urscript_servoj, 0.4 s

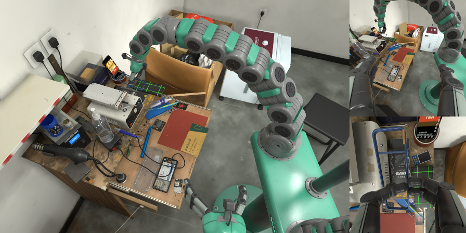R joints 38 16 -8 12 14 22 83, 735 -548 959, 26 -8 -96, -36 -93 -2, 0, tips 0 -8 129, 12 7 130, -12 7 131. L joints -3 -1 29 24 4 27 -2, 437 93 1205, -1 -87 -49, -100 6 -8, 126, tips 0 75 145, 12 -74 147, -12 -74 147. Camera 546 260 1786, -1 -56 -83, -100 2 0
servoj([0.6671, 0.2809, -0.1372, 0.2082, 0.2368, 0.3916, 1.4464]) # right
rq_move(255) # right
set_thumb([0.000, -0.008, 0.129]) # right
set_index([0.012, 0.007, 0.130]) # right
set_middle([-0.012, 0.007, 0.131]) # right
servoj([-0.0519, -0.0171, 0.4979, 0.4239, 0.0650, 0.4783, -0.0366]) # left
rq_move(0) # left
set_thumb([0.000, 0.075, 0.145]) # left
set_index([0.012, -0.074, 0.147]) # left
set_middle([-0.012, -0.074, 0.147]) # left

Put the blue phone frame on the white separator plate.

servoj([0.6377, 0.2689, -0.1402, 0.1933, 0.2477, 0.3955, 1.4938]) # right
set_thumb([0.000, 0.005, 0.120]) # right
set_index([0.012, -0.005, 0.123]) # right
set_middle([-0.012, -0.005, 0.123]) # right
